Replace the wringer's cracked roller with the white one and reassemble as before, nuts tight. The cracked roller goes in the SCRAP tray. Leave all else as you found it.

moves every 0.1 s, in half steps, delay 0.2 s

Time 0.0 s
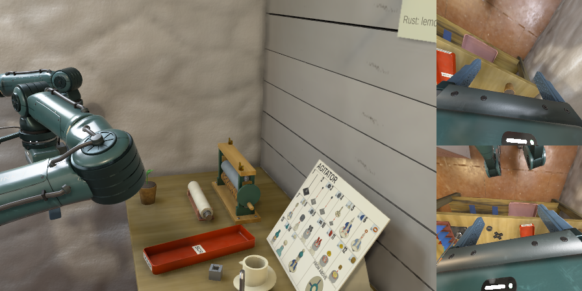C520 R415603446501600501448500585110e462558389 L400613539500600500448500585110e327568555

hold
B501501497
B502503490
B505506481
B507509471
B510512461
B512514452
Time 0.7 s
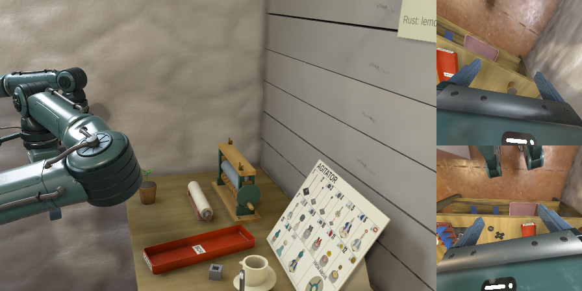C520 R417603446501600501453500588110e460558386 L406613539500600500453500588110e334568559

B514516444
B516518437
B518520431
B519522426
B520523422
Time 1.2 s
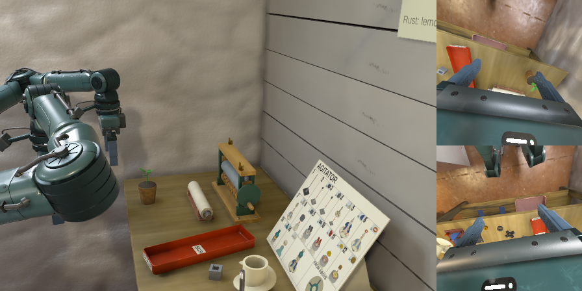C520 R423603442501600500472500596110e452558374 L432613535500600500472500596110e366568570

B521523420
B522523419
B522524418
B521523419
B520523421
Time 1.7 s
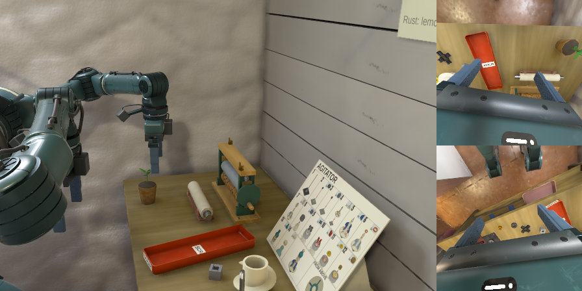C520 R429603435501600500502500600110e438558361 L466613521500600500502500600110e413568574

B520522425
B518520429
B517518435
B515517442
B513515450
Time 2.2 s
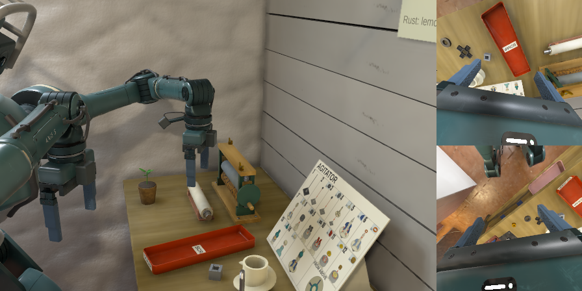C520 R433603427501600500529500596110e422558354 L492613500500600500529500596110e456568565

B510513458
B508510467
B506507477
B503504487
hold
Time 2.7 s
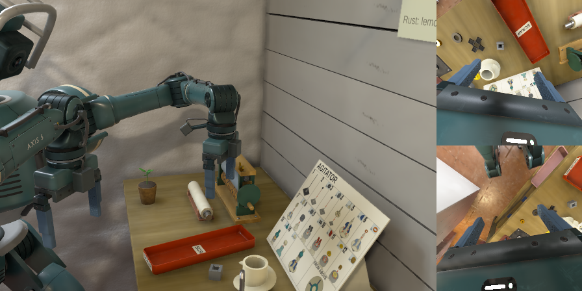C520 R435603422501600500542500591110e413558351 L503613486500600500542500591110e477568555

hold
hold
hold
L500500502
L506498512500496500500
L519498535498488500500
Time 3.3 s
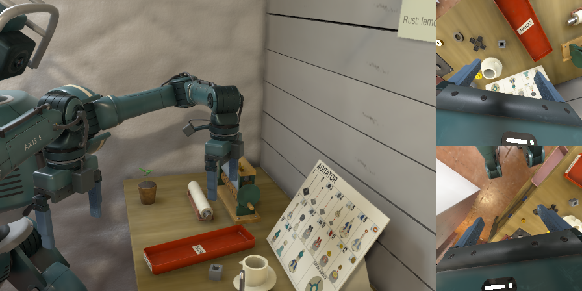C520 R435603422501600500543500590110e412558351 L503613485500600500543500590110e477568555

L533496565496478500500
L540496597496470500500e460526554
L541494625496462500500e448532562
L536496651498458502500e435526567
L522494665500456502500e427518567
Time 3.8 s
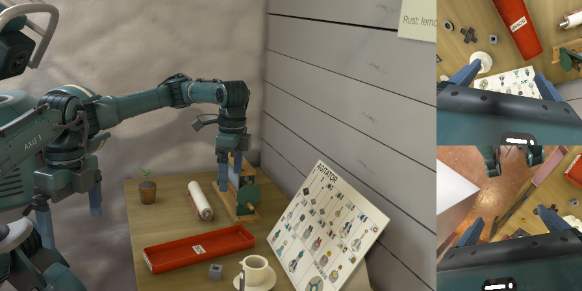C520 R435603422501600500543500590110e412558351 L511612501500600497526503596110e469573566

L507492672504454500500
L490490662504456500500
L481490641504464502500
L478490611504472502500
L483492573504482500500
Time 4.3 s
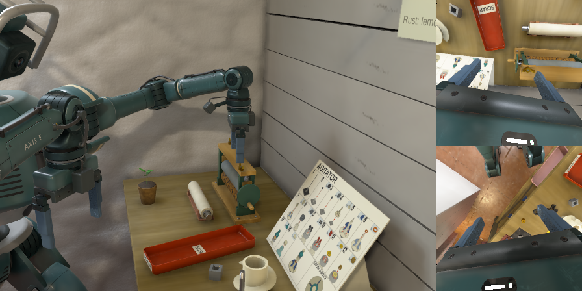C520 R435603422501600500543500590110e412558351 L514610544500600497486503599110e449576581

L491496532504492500500
L498498508
hold
hold
L516514487500500500460
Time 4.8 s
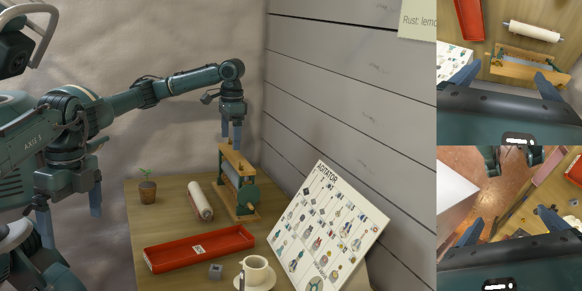C520 R435603422501600500543500590110e412558351 L511609557500600500475500597110e444577583

L529530477500498500460
L537554473500498500460
L533568477500500500460
L521562485500500500460
L508546494500500498466
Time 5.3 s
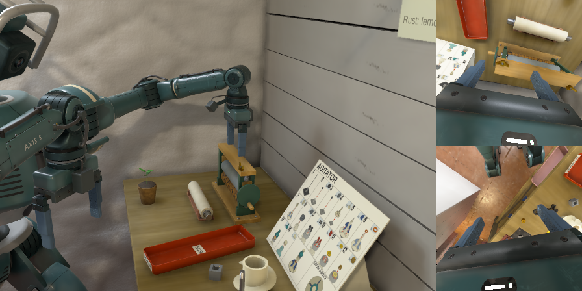C520 R435603422501600500543500590110e412558351 L517617553500600500474500597086e450577581

L500524500
hold
hold
hold
L498502498
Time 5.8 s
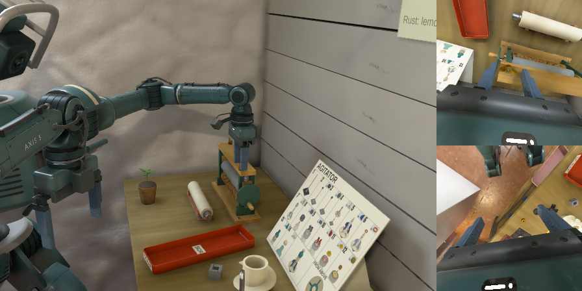C520 R435603422501600500543500590110e412558351 L518625552500600500474500597047e450577581

L492504494500502500500
L486504489
L481502483
L489500472
L499500462
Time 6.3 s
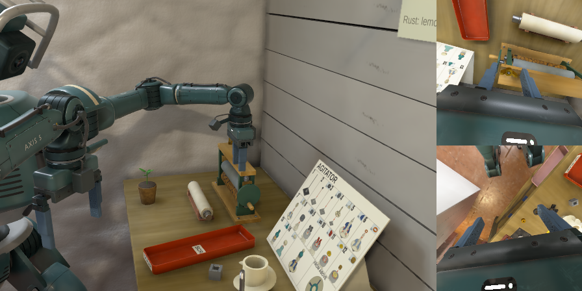C520 R435603422501600500543500590110e412558351 L516626550500600500475500597047e448577582

L506500460
L513500465
L521500479
L530500491
L536500505
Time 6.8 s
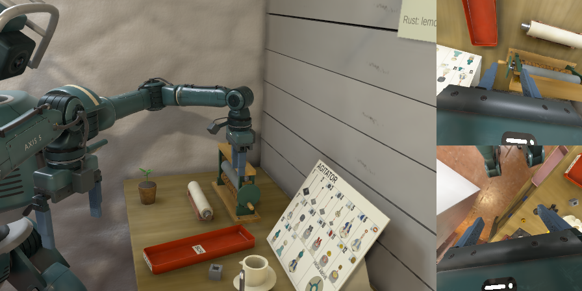C520 R435603422501600500543500590110e412558351 L517625541500600500475500597047e453577579

L541500512
L531500521
L513500528
L497500530500500500500
L487500531
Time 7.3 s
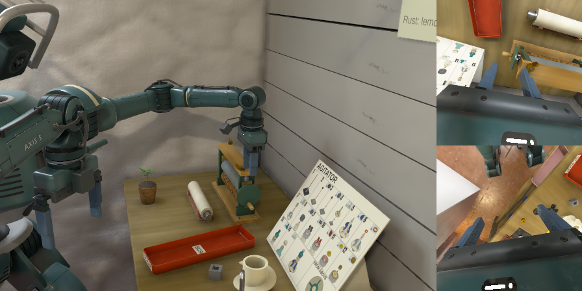C520 R435603422501600500543500590110e412558351 L525625544500600500475500597047e458577576

L475500521
L460500506
L458500492
L461500483
L477498475
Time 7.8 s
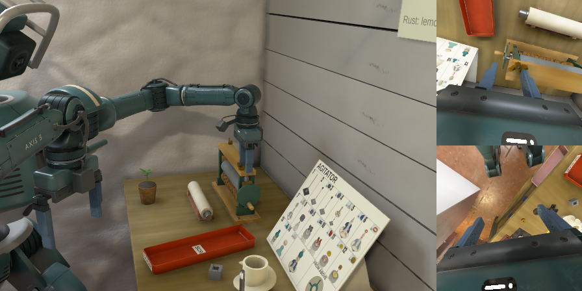C520 R435603422501600500543500590110e412558351 L520625548501600500475500597047e451577580

L493500470
L507500470
L517500473
L532500487
L542500500
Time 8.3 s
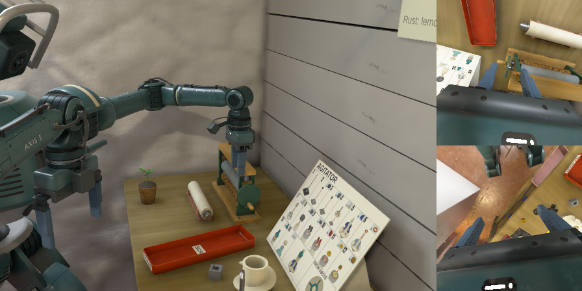C520 R435603422501600500543500590110e412558351 L516625542500600500475500597048e453577579

L538500511
L531500519
L513500528
L499500532
L487500531
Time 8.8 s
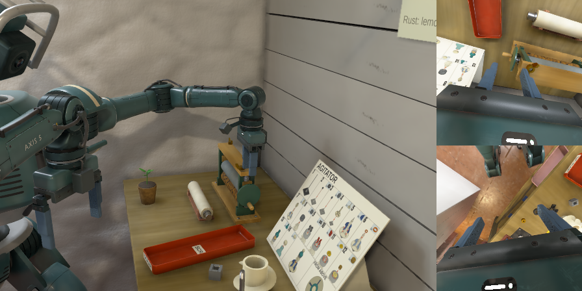C520 R435603422501600500543500590110e412558351 L525625543500600500475500597047e458578576

L479500523
L462500507
L454500492
L459500484
L477500479
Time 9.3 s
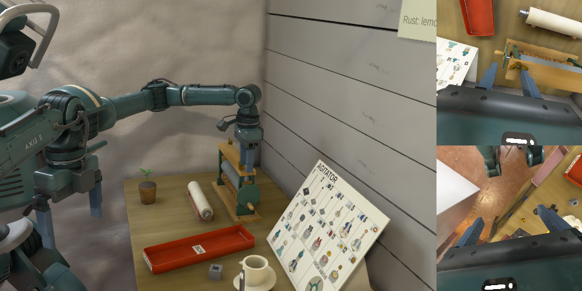C520 R435603422501600500543500590110e412558351 L520625548500600500475500597047e451577580

L495500472
L507500468
L517500471
L527500483
L536500501
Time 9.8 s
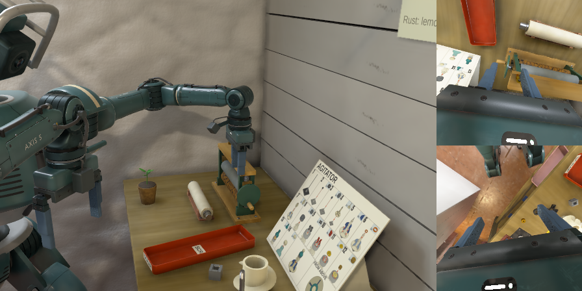C520 R435603422501600500543500590110e412558351 L516625542500600500475500597048e453577579

L540500510
L533500519
L517500525
L501500530
L489500530
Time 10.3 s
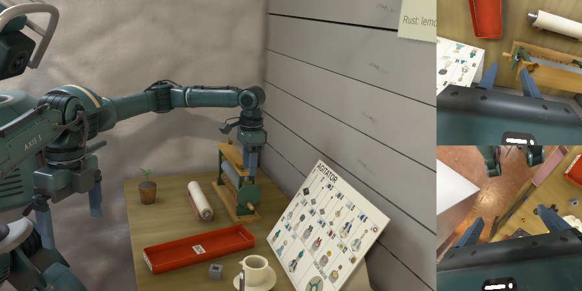C520 R435603422501600500543500590110e412558351 L525625543500600500475500597047e458578576

L477500525
L464500513
L454500498
L459500486
L473500477
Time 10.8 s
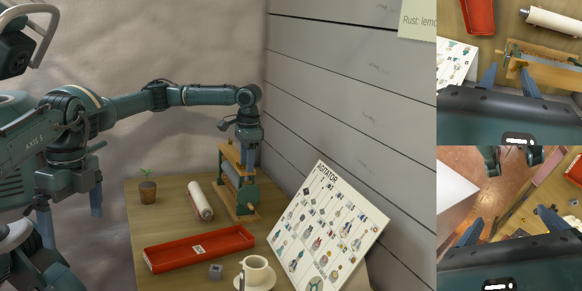C520 R435603422501600500543500590110e412558351 L520625548501600500475500597047e451577580

L489500472
L505500470
L515500471
L527500481
L538500497
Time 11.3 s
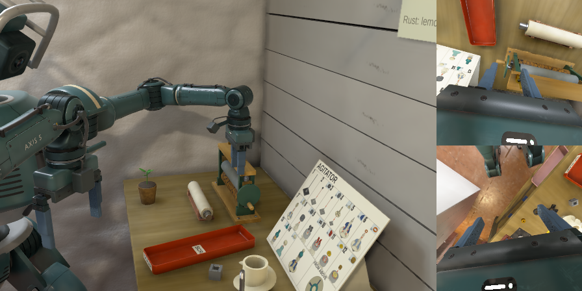C520 R435603422501600500543500590110e412558351 L516625542500600500475500597048e453577579

L540500508
L535500517
L519500525
L503500532
L493500530
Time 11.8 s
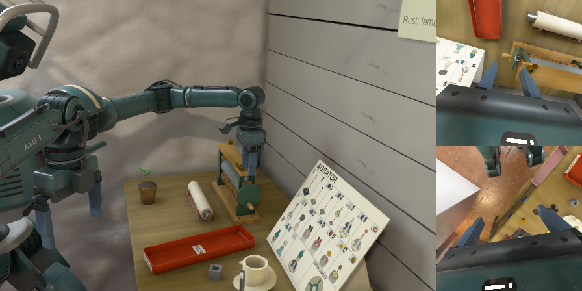C520 R435603422501600500543500590110e412558351 L525625543500600500475500597047e458578576

L487500529
L487500515
L490500508
L492500512
L493500518
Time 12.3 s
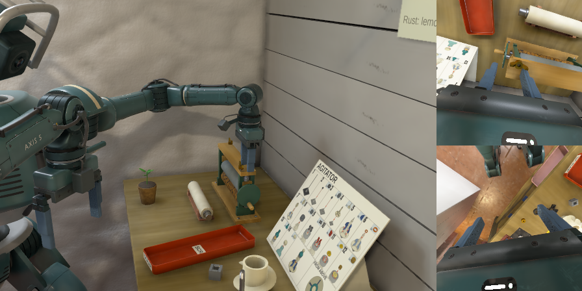C520 R435603422501600500543500590110e412558351 L523625549500600500475500597047e454577578

L484500513
L478500503
L482500499
hold
hold
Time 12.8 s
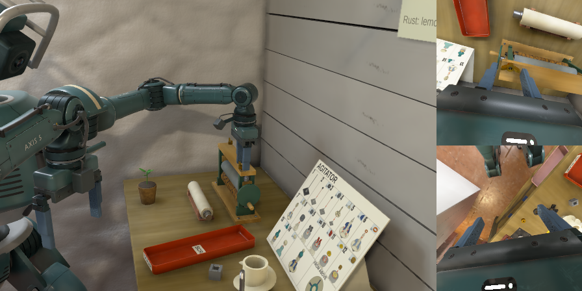C520 R435603422501600500543500590110e412558351 L519625551500600500475500597047e450577581

hold
L500500500500500500460
L500500500500500500460
L500500500500500500460
L500500500500500500465
hold
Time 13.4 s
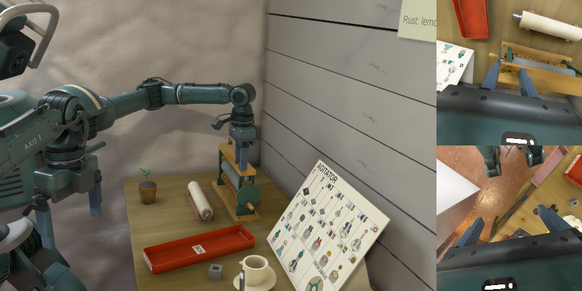C520 R435603422501600500543500590110e412558351 L518625551500600500475500597035e450577581

hold
L500488500500498500500
L498470502500492500500
L490462512500490500500
L477472531
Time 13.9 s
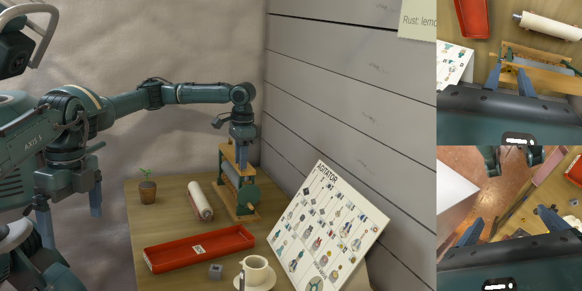C520 R435603422501600500543500590110e412558351 L518622552500600500473500596034e450577581

L460492550500502500500
L447516566500506500500e431496531
L439536576500512500500e421500529
L439546576500520502500
L439550574500526502500
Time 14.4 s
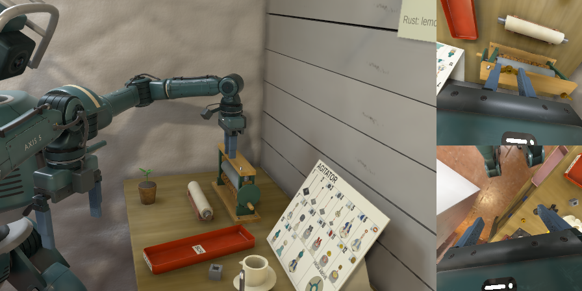C520 R435603422501600500543500590110e412558351 L508622565501600500475500597034e436576587

L441550574500528500500
L441550574500528500500
L441550574500528500500
L441550574500528500500
L441550576500528500500e446502500
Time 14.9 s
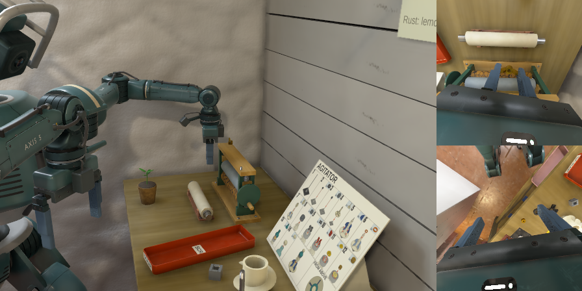C520 R435603422501600500543500590110e412558351 L492636585500600499500501600034e417573590

L441552576500528500500e456512500
L441552574502528500500
L445556568502522500500
L450564560500514500500
L466564543500508500500
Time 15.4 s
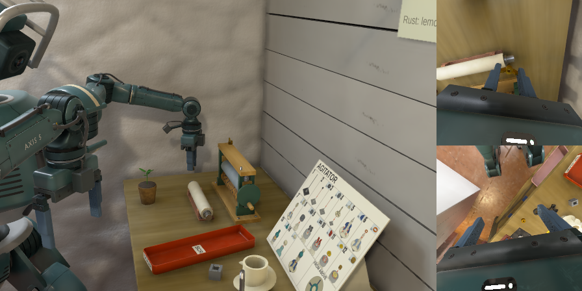C520 R435603422501600500543500590110e412558351 L476650605500600500524500597034e406575590

L483554523
L494534508
L498514502
hold
hold
